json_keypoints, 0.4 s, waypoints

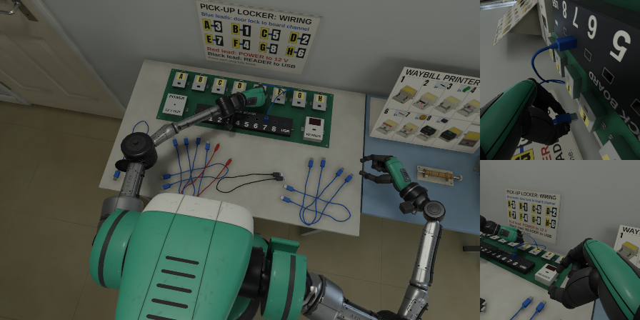R 422 -435 222, 22 63 -75, 91 14 39, 12, tips 15 28 125, 15 66 126, 7 43 74, -10 40 66, -21 39 59. L 733 -52 75, 85 1 -52, 0 100 3, 3, tips 14 -34 125, 16 -59 126, 6 -45 62, -10 -43 56, -22 -42 51. Base. Camera 98 -89 1061, 31 6 -95, 17 -98 0
{"right": {"points": [396.0, -510.4, 311.0, 408.0, -437.1, 215.5, 436.9, -432.7, 227.7], "thumb": [15.4, 28.0, 124.5], "index": [15.3, 66.1, 125.6], "middle": [6.6, 43.2, 73.7], "ring": [-10.2, 40.2, 65.7], "little": [-21.0, 39.1, 59.2]}, "left": {"points": [630.5, -53.3, 137.1, 733.1, -40.1, 75.2, 733.1, -63.2, 74.6], "thumb": [14.0, -33.6, 124.6], "index": [15.5, -58.7, 126.4], "middle": [6.4, -44.8, 62.4], "ring": [-10.5, -43.2, 55.7], "little": [-22.0, -41.6, 51.0]}, "base": [0.0, 0.0, 0.000]}

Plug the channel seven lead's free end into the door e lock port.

{"right": {"points": [395.9, -510.5, 311.0, 408.1, -437.2, 215.5, 436.8, -432.9, 227.7], "thumb": [15.4, 28.1, 124.5], "index": [15.3, 65.9, 125.6], "middle": [6.6, 43.3, 73.6], "ring": [-10.3, 40.4, 65.3], "little": [-21.1, 39.0, 58.6]}, "left": {"points": [631.1, -51.9, 127.4, 733.5, -40.2, 65.2, 733.6, -60.2, 64.7], "thumb": [16.7, -47.1, 120.4], "index": [18.5, -43.7, 121.4], "middle": [6.4, -44.8, 62.8], "ring": [-10.2, -42.9, 55.6], "little": [-21.6, -41.5, 51.1]}, "base": [0.0, 0.0, 0.001]}
